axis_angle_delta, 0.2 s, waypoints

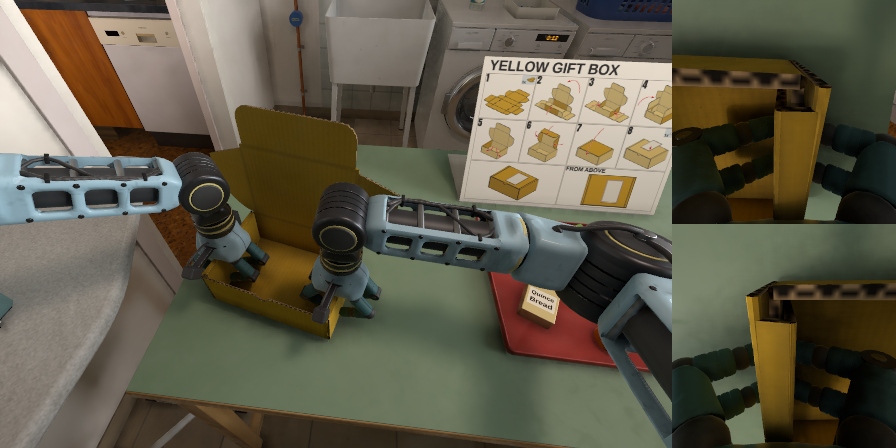R 396 7 -2, 0 1 -100, 30 95 1, 5, tips 19 -13 107, 19 8 107, -19 8 106, -19 -13 107. L 458 206 -4, 0 0 -100, 27 96 0, 8, tips 19 13 107, 19 -11 106, -19 -12 107, -19 11 107. Base. Head 2 47. Camera 131 4 493, 68 3 -73, 4 -100 0

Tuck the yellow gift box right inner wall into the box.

right position: 0.0 -0.1 -1.1; rotation: 0.69 0.59 0.41 0.2; gripper: 0.1; thumb: 0.0 0.0 0.0; index: 0.0 -0.4 -0.2; middle: 0.0 -0.3 -0.2; ring: 0.0 0.4 -0.2
left position: 0.0 0.1 -0.3; rotation: 0.53 0.78 0.32 0.2; gripper: 0.7; thumb: 0.0 0.0 0.0; index: 0.0 0.1 -0.1; middle: 0.0 0.2 -0.1; ring: 0.0 0.0 0.0
base: 0.0 0.0 0.0
head: 0.5 -0.3
